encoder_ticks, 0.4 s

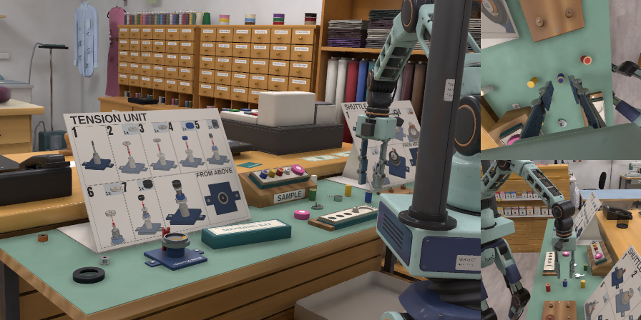R joints -9 48 -8 76 8 56 47, 629 44 71, 0 1 -100, -74 -67 -1, 40. Torso joints 381. Base. Camera -927 457 410, 98 -2 -19, -1 -100 5
1949,2599,1959,2914,2138,2682,2580,40,381,0,0,2048

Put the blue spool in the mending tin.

1950,2614,1960,2914,2139,2668,2579,40,381,0,0,2048
